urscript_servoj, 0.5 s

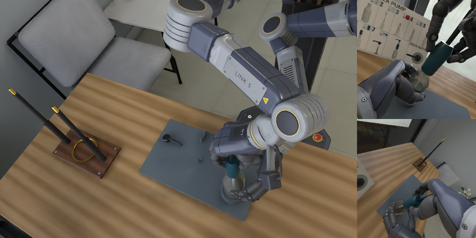R joints -12 108 -107 52 89 -116 135, 532 -12 222, 0 0 -100, 18 -98 0, 29, tips 15 24 124, 24 68 125, 6 69 125, -10 43 56, -22 42 51. L joints -89 58 105 107 3 -44 2, 532 -11 104, 46 -73 -50, -85 -53 0, 52, tips 15 -12 124, 21 -78 126, 4 -79 126, -12 -77 122, -28 -76 109. Torso joints 552. Base. Camera 773 108 842, -40 -39 -83, -46 87 -19
servoj([-0.2008, 1.8801, -1.8720, 0.9078, 1.5560, -2.0196, 2.3532]) # right
rq_move(178) # right
set_thumb([0.015, 0.024, 0.124]) # right
set_index([0.024, 0.068, 0.125]) # right
set_middle([0.006, 0.069, 0.125]) # right
set_ring([-0.010, 0.043, 0.056]) # right
set_little([-0.022, 0.042, 0.051]) # right
servoj([-1.5479, 1.0203, 1.8276, 1.8746, 0.0578, -0.7749, 0.0330]) # left
rq_move(118) # left
set_thumb([0.015, -0.012, 0.124]) # left
set_index([0.021, -0.078, 0.126]) # left
set_middle([0.004, -0.079, 0.126]) # left
set_ring([-0.012, -0.077, 0.122]) # left
set_little([-0.028, -0.076, 0.109]) # left
set_torso([0.552])
set_base([0.000, 0.000, 0.0000])

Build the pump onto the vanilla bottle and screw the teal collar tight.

servoj([-0.0227, 1.9564, -1.8176, 1.2615, 1.4486, -1.7742, 2.0429]) # right
rq_move(147) # right
set_thumb([0.015, 0.018, 0.124]) # right
set_index([0.024, 0.075, 0.125]) # right
set_middle([0.006, 0.075, 0.125]) # right
set_ring([-0.010, 0.042, 0.057]) # right
set_little([-0.021, 0.042, 0.051]) # right
servoj([-1.5458, 1.0227, 1.8275, 1.8733, 0.0551, -0.7761, 0.0347]) # left
rq_move(158) # left
set_thumb([0.016, -0.029, 0.122]) # left
set_index([0.020, -0.070, 0.125]) # left
set_middle([0.004, -0.075, 0.125]) # left
set_ring([-0.012, -0.075, 0.121]) # left
set_base([0.000, 0.000, -0.0001])
